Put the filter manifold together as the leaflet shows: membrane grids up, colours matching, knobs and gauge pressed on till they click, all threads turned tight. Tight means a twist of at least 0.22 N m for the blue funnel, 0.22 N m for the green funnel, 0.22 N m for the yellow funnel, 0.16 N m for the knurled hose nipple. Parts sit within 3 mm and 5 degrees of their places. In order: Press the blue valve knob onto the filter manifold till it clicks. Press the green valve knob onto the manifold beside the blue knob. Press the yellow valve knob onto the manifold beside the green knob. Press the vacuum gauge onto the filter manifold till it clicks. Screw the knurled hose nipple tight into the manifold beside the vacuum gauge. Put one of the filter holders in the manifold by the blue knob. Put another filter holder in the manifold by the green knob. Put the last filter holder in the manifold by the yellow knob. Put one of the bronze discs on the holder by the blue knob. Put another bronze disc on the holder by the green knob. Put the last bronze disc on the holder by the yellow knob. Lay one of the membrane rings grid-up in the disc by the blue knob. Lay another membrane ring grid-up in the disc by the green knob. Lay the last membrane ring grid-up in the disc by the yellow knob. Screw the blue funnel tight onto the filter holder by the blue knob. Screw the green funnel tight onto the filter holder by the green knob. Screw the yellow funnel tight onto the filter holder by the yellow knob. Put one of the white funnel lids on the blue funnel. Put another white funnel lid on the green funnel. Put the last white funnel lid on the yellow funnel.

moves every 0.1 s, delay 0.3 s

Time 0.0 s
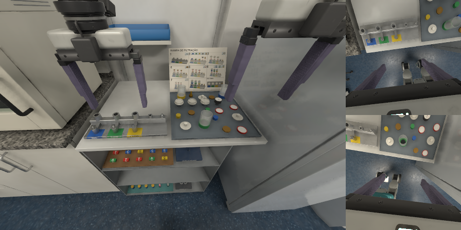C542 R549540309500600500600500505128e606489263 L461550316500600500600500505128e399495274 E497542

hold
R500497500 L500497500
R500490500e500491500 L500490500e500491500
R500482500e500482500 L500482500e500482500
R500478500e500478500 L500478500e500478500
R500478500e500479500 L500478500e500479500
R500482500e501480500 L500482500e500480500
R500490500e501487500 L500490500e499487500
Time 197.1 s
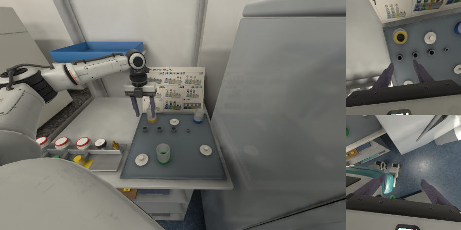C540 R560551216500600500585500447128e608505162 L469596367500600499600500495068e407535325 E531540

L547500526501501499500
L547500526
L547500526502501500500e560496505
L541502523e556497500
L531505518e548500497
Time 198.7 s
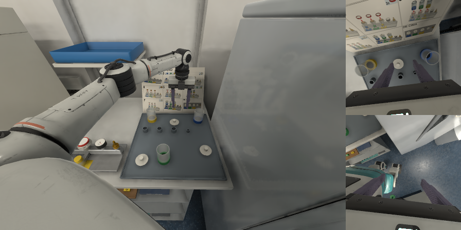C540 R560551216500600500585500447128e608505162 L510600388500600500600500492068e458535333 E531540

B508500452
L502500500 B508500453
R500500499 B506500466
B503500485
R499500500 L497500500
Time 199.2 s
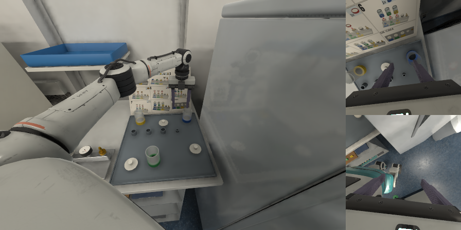C540 R560551216500600500585500447128e609505164 L510600388500600500600500492068e456535332 E531540

R499500501
hold
hold
hold
hold
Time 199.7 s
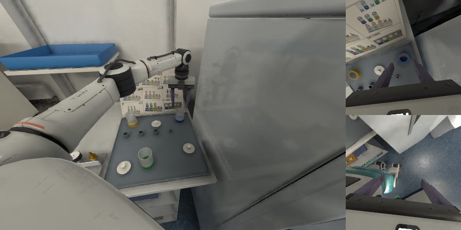C540 R560551216500600500585500447128e608505162 L509600388500600500600500492068e458535333 E531540

hold
L500508500
L501517499
L501522499
L500522500
L500520500
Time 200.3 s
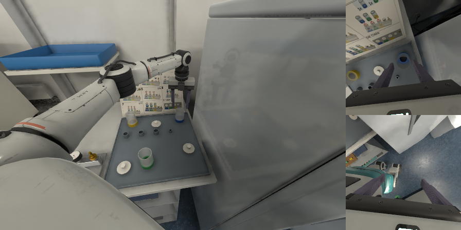C540 R560551216500600500585500447128e608505162 L509603388500600500600500492068e458537333 E531540

L500516500
L500509500
hold
L500500500
L500500500500500500460
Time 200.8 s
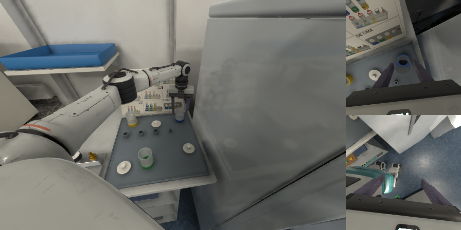C540 R560551216500600500585500447128e608505162 L509612387500600500600500492068e458542333 E531540

L500500500500500500460
L500500500500500500460
L500500500500500500460
L500500500500500500490
L500500500500500500490
L500500500500500500490
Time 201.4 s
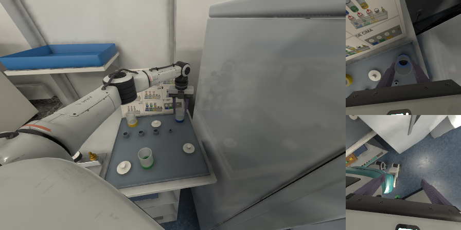C540 R560551216500600500585500447128e608505162 L509613388500600500600500492054e458542333 E531540

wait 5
L497487498
L492475496
L478470490500498500500
L464475482499497500500e448486502
L455481478499496500500
L451488476499495500500
L450492476499495500500
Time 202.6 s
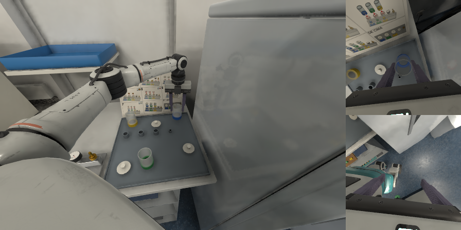C540 R560551216500600500585500447128e608505162 L501601383500600501600500494054e443537334 E531540

L450494476498495500500
L450495475498495501500
L450495475499495501500
L450495476499495500500
L450495476499495500500
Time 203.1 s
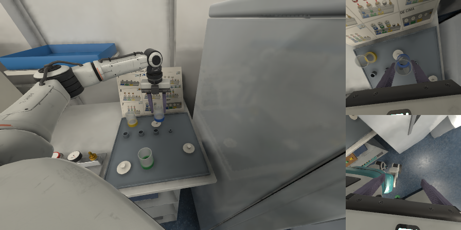C540 R560551216500600500585500447128e608505162 L474597371500600501600500503054e412536328 E531540

L450496476499495501500
L451495476499496501500
L451495476499496500500
L450495476499495500500
L450495476499495500500
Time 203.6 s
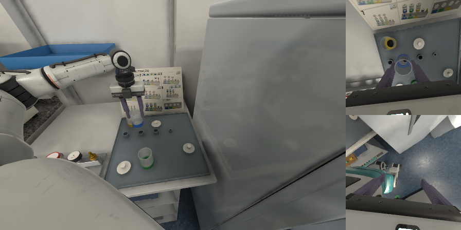C540 R560551216500600500585500447128e608505162 L447594358500600501599500512054e388537311 E531540

L451495476499495501500
Re500500499 L451495476499496501500e479507458
L451495476499496500500e482510457
L451495476500495500500e485506457
L451495476499495501500e487496456
